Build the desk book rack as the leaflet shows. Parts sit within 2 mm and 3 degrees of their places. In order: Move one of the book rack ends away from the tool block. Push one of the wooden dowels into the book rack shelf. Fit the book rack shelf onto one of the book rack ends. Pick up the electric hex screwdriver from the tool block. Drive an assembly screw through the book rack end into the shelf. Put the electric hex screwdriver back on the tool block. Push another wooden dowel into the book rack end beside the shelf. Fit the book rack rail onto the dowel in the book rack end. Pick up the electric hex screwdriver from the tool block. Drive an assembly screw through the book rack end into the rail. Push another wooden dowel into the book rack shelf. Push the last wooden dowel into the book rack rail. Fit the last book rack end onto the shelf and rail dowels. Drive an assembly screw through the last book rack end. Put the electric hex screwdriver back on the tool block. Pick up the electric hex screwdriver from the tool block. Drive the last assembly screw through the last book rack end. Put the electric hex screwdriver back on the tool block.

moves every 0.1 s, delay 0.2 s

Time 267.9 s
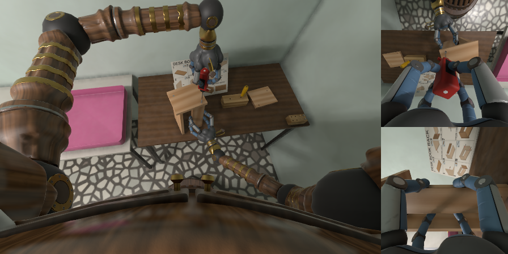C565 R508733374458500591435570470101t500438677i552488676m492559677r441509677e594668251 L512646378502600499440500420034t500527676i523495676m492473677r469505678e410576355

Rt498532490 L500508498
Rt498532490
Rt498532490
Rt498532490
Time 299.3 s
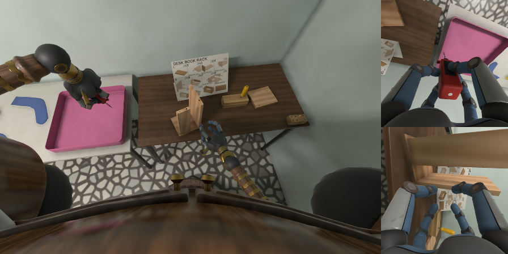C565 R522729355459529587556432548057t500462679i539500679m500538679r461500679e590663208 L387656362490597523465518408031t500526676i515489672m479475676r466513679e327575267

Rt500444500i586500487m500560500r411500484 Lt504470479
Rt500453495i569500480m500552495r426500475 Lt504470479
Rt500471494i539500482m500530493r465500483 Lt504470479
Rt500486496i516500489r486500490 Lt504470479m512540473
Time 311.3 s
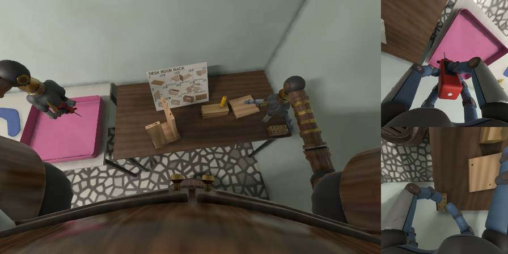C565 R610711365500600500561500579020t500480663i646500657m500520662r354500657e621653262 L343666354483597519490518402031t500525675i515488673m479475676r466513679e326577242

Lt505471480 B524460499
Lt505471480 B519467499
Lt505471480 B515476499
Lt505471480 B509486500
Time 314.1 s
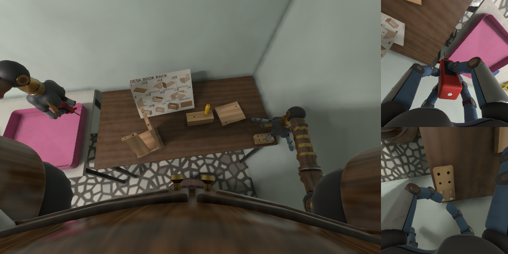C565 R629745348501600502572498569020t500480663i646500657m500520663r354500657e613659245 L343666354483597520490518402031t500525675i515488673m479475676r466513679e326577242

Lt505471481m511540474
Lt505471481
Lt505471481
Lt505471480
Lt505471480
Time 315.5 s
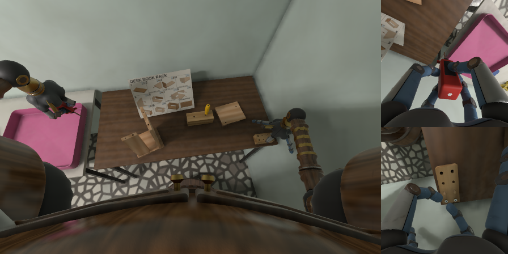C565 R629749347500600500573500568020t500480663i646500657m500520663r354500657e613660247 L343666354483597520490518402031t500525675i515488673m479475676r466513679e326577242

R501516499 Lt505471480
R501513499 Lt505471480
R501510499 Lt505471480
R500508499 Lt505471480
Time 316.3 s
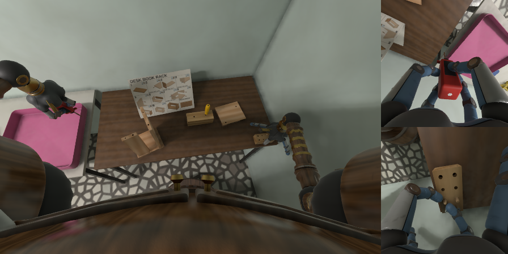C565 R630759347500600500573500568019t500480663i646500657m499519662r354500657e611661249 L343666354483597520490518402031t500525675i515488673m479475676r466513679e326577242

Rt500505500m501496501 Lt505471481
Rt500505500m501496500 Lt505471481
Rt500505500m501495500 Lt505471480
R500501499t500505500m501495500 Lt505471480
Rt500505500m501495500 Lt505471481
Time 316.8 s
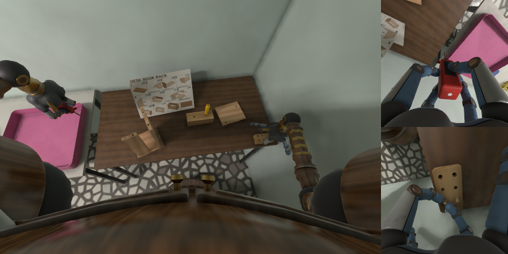C565 R630759347500600500573500568011t500486663i646500657m499516663r354500657e611661249 L343666354483597520490518402031t500525676i515488673m479475676r466513679e326577242

Rt500502500m501498500 Lt505471481
Rt500508493i496500503m501487489r504500503 Lt505471481
Rt500515485i493500506m501476477r507500506 Lt505471481
Rt500520480i492500506m501469469r508500506 Lt505471481
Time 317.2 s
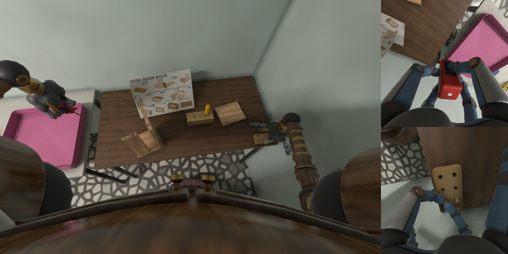C565 R630759348500600500573500568004t500489663i646500657m499513664r354500658e611661249 L343666354483597520490518402031t500525676i515488673m479475676r466513679e326577242

Rt500518483i492500506m501473474r508500506 Lt505471481
Rt500519482i492500506m501471471r508500506 Lt505471481
Ri492500505r508500505 Lt505471481
Ri492500505r508500505 Lt505471481
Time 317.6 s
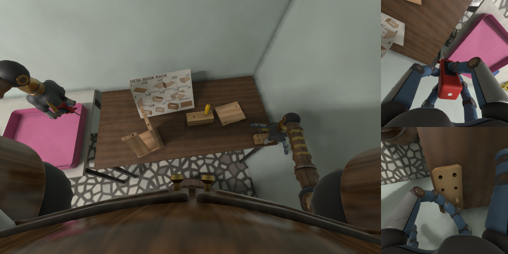C565 R630759347500600500573500568001t500491662i636500665m499511662r364500665e611661249 L343666354483597520490518402031t500525676i515488673m479475676r466513679e326577242

Ri492500505r508500505 Lt505471481
R501499499i492500505r508500505 Lt505471481
R501492499i492500505r508500504e505497499 Lt505471481
R501483500t500518483i491500504m501472474r509500504 Lt505471481
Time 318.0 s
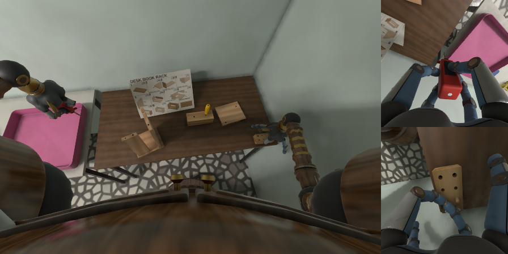C565 R630759347500600500573500568001t500491662i625500672m499512662r375500672e611661249 L343666354483597520490518402031t500525676i515488673m479475676r466513679e326577242

R499475501501499501500t500515487i491500504m501477480r509500504 Lt505471481
R494471504t500511490i491500504m501481485r508500504 Lt505471481
R484469511502499503500t500510491m501483486 Lt505471481
R474469519503499505500t500513489i498500501m501480483r502500501e501499508 Lt505471481
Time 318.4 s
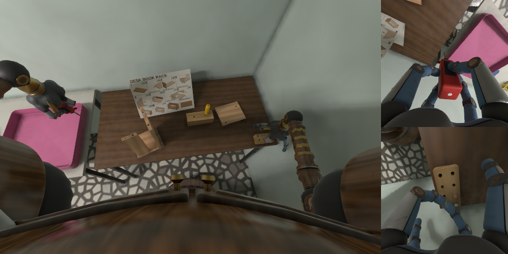C565 R629750348500600501573500569001t500491662i616500677m499511662r384500677e612660246 L343666354483597520490518402031t500525676i515488673m479475676r466513679e326577242

R467470523503498505500t500515487i502500499m501477480r499500500e501499513 Lt505471481
R464471523502498504500t500517484m501474476r498500499e500499517 Lt505471481
R462473521501498505500t500518482m501472472r498500499 Lt505471481
R461474520500498505500t500519481i502500499m501471471 Lt505471481
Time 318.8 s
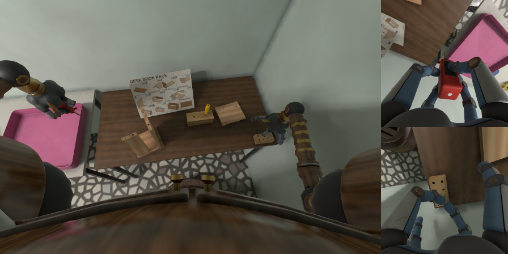C565 R616736357494600505571501570001t500491662i613500678m499511662r387500678e612660251 L343666354483597520490518402031t500525676i515488673m479475676r466513679e326577242

R459476519500498504500t500520481m501470471 Lt505471481
R457478518501498504500r499500500e497499521 Lt505471481
R456479516501498504500 Lt505471481
R455479514500497504500 Lt505471481
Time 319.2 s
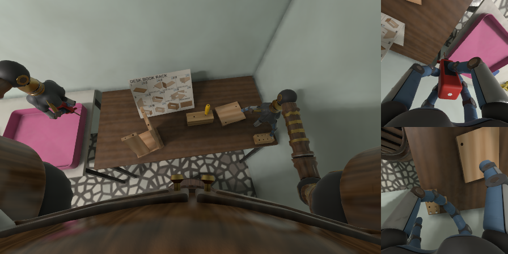C565 R598725366488599505569505572001t500491662i615500677m499512662r386500677e611660260 L343666354483597520490518402031t500525676i515488673m479475676r466513679e326577242

R454480512500497503500 Lt505471481
R453482511500498503500e494498523 Lt505471481
R453483509500498503500e495497524 Lt505471481
R453483508500497503500e492497524 Lt505471481
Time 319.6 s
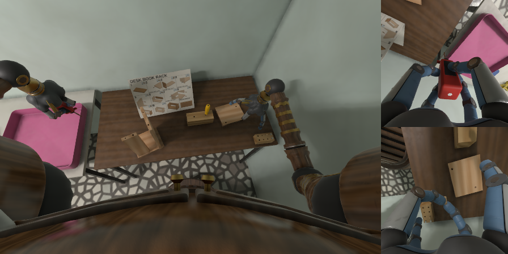C565 R576716373483598504566508575001t500491662i615500677m499511662r385500677e608659269 L343666354483597520490518402031t500525676i515488673m479475676r466513679e326577242

R452483506500497502500e490497524 Lt505471481
R451484503500497502500e489497524 Lt505471481
R451485502500497502500e488497524 Lt505471481
R451485500500496501500e487496524 Lt505471481
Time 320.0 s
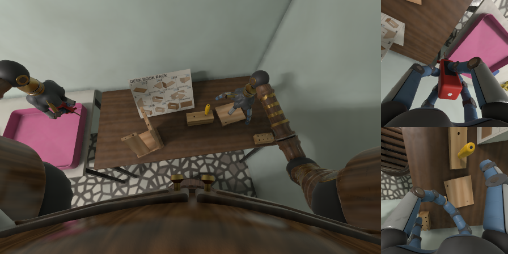C565 R554709376480598502562511577001t500491662i615500677m499511662r385500677e604658279 L344666354483597520490518402031t500525676i515488673m479475676r466513679e326577242

R451485497500496501500e486496524 Lt505471481
R450485495500497501500e485496524 Lt505471481
R450486494500497500500t500518483m501472474e483495524 Lt505471481
R451486493500496500500t500520481m501470471e482494524 Lt505471481
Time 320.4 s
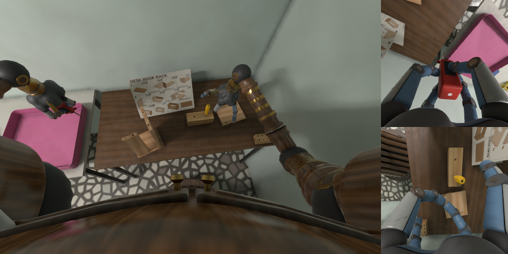C565 R532702376479598500558512581001t500491662i615500677m499511662r385500677e598657289 L344666354483597520490518402031t500525676i515488673m479475676r466513679e326577242

R451486490500496500500e481494524 Lt505471481
R451487488500497499500e480494524 Lt505471481
R452487486500497499500e478493523 Lt505471481
R452486485501496499500e476492523 Lt505471481
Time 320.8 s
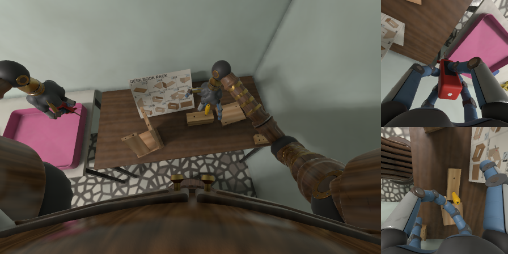C565 R509696373481598498554512584001t500491662i615500677m499511662r385500677e589654300 L344666354483597520490518402031t500525676i515488673m479475676r466513679e326577242

R452486483501496498500e474492523 Lt505471481
R453487481501497498500t500519482i499500500m501472473r501500500e472491523 Lt505471481
R454486480501497498500m501471473e471490522 Lt505471481
R454486479501497498500t500520481i500501500m501470471e468489521 Lt505471481
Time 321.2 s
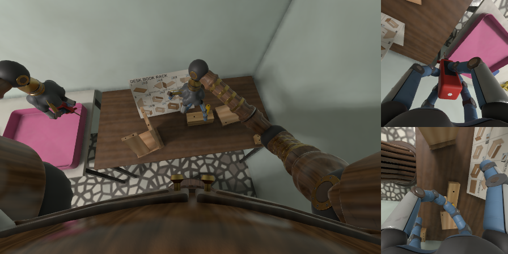C565 R487690366485599498550509586001t500491662i615500677m499511662r385500677e578650310 L344666354483597520490518402031t500525676i515488673m479475676r466513679e326577242

R454487477501497497500i501500500r499500500e465488520 Lt505471481
R455487475501497497500e467481526 Lt505471481
R456487474501497496500e472468536 Lt505471481
R457487474501497496500e471458540 Lt505471481
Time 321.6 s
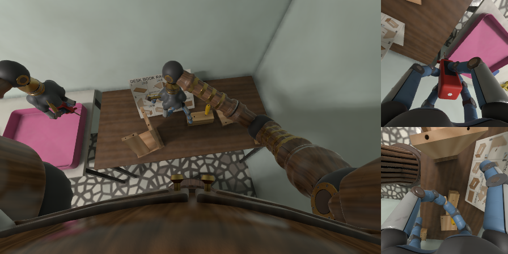C565 R466685357490600499546506589001t500491662i615500677m499511662r385500677e564644320 L344666354483597520490518402031t500525676i515488673m479475676r466513679e326577242

R459487474501498496500e465463531 Lt505471481
R464490475500498497500e463470522 Lt505471481
R474499480500498498500e472477515 Lt505471481
R485507487500499499500e482489506 Lt505471481m511540473
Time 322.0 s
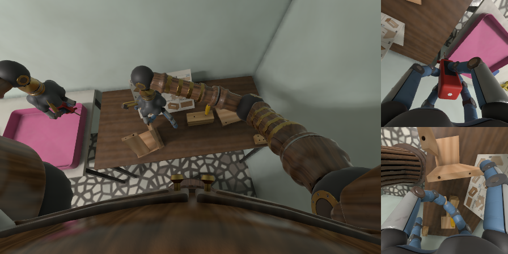C565 R447680345498600500543501590001t500491662i615500677m499511662r385500677e549629334 L344666354483597520490518402031t500525676i515488673m479475676r466513679e327577241

R495513493e491500499 Lt505471481
R501514497t500519482m501472473r501500500 Lt505471481
R502508499t500516486i496500502m501476479r504500501 Lt505471481i473509481
Rt500512489i492500503m501481484r506500502 Lt505471481
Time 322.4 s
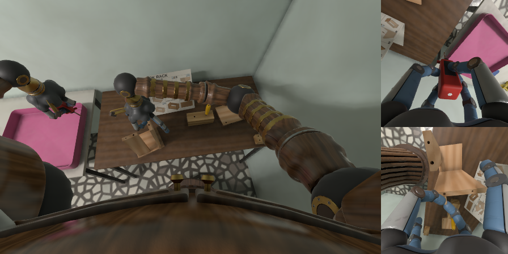C565 R441683341500600500542500591001t500491662i615500677m499511662r385500677e546627335 L345666354483597520490518402031t500525676i515488673m479475676r466513679e327577242

R501499499500500500500t500509492i495500502m501486489 Lt505471481
Ri501500500r499500500 Lt505471481
Ri504500499r497500499 Lt505471481
Lt505471481
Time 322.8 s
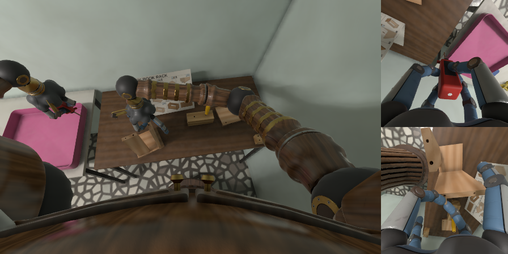C565 R441685341500600500542500591001t500490662i610500679m499511662r390500679e545627334 L344666354483597520490518402031t500525676i515488673m479475676r466513679e327577241

Ri502500499r497500499 Lt505471481
Lt505471481
Lt505472481
Lt505472481
R502500499 Lt505471481
R503502499 Lt505471481
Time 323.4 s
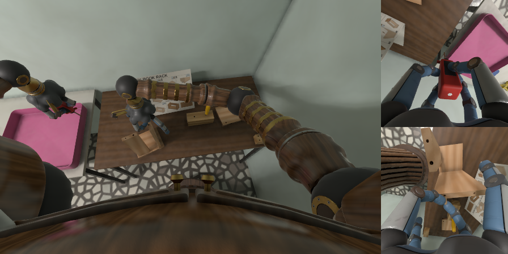C565 R441685341500600500542500591001t500490662i614500678m499511662r385500678e545627334 L344666354483597520490518402031t500525675i515488673m479475676r466513679e327577242

R504504499 Lt505472481
R504505499 Lt505472481
R502504499 Lt505472481
R501504499 Lt505471481
